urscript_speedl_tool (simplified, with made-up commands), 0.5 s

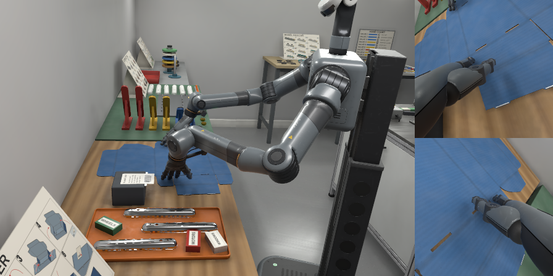R -75 683 1631, 20 98 9, -91 22 -36, 48, tips 71 87 86, 34 146 93, 6 159 94, -22 148 93. L -68 675 1158, 10 97 -24, 33 -26 -91, 47, tips 71 -87 86, 34 -146 93, 6 -155 99, -22 -148 93. Base. Camera 693, 2 37 93, 100 -5 0

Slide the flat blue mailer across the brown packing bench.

right: speedl(in_tool([-0.002, -0.002, 0.000, 0.00, 0.00, 0.00]), a=5)
right: rq_move(167)
right: set_thumb([0.000, 0.000, 0.000])
right: set_index([0.000, 0.000, 0.000])
right: set_middle([0.000, -0.004, 0.006])
right: set_ring([0.000, 0.000, 0.000])
left: speedl(in_tool([0.000, -0.007, 0.015, 0.00, 0.00, 0.00]), a=5)
left: rq_move(130)
left: set_thumb([0.000, 0.000, 0.000])
left: set_index([0.000, 0.000, 0.000])
left: set_middle([0.000, -0.001, -0.003])
left: set_ring([0.000, 0.000, 0.000])
set_base([0.000, 0.000, 0.002])
